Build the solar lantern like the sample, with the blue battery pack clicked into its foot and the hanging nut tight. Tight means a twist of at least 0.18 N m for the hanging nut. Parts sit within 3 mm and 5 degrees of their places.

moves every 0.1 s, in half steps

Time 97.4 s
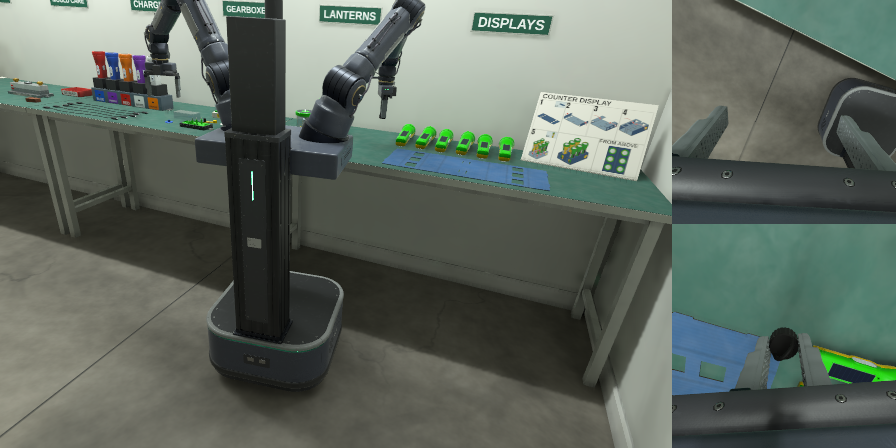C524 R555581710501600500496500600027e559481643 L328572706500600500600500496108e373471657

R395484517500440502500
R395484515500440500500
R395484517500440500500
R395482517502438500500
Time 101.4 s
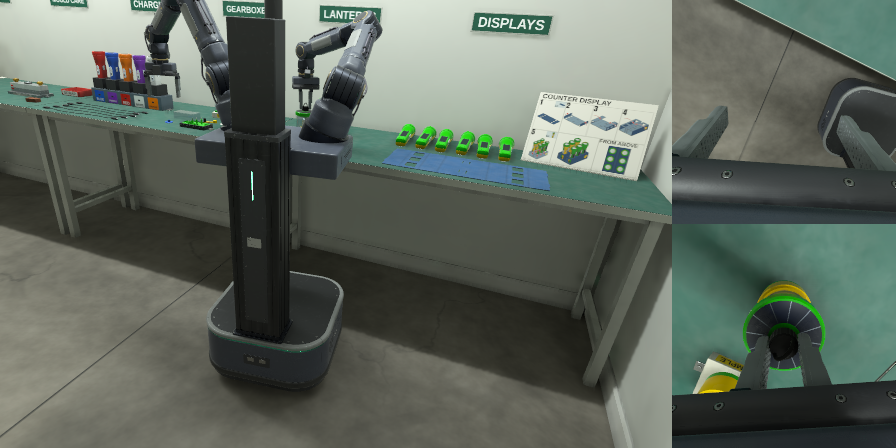C524 R472580723500600500403500477027e529496676 L328572706500600500600500496108e373471657

R500510498500568500500
R500510498500594500500
R500510498502610500500
R500510498502612500500
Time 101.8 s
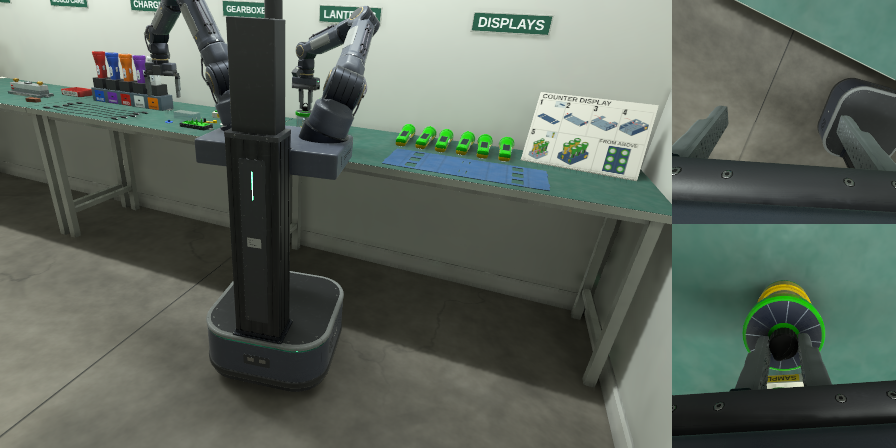C524 R472580723500600500406500534027e526493674 L328572706500600500600500496108e373471657

R500510498502614500500
R500510498500612500500
R500510498500614500500
R500510498502616500500
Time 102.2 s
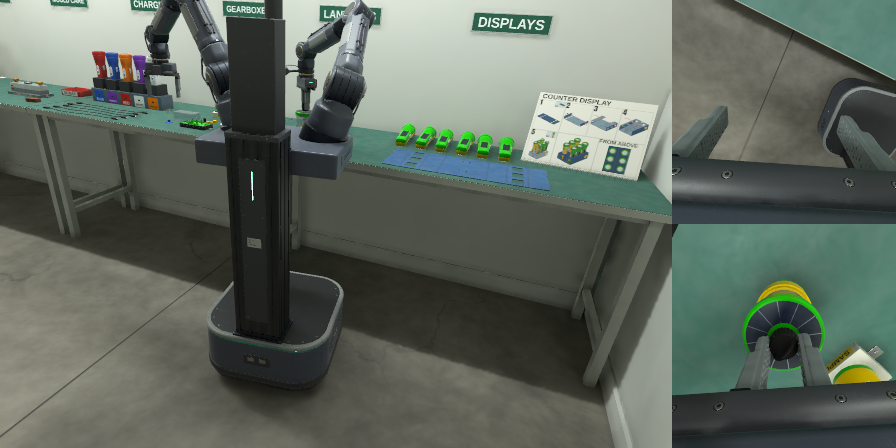C524 R472580723501600500459501591027e521488672 L328572706500600500600500496108e373471657

R500512498502612500500
R500512498502614500500
R500512498502614500500e477490494
R500512500502614500500
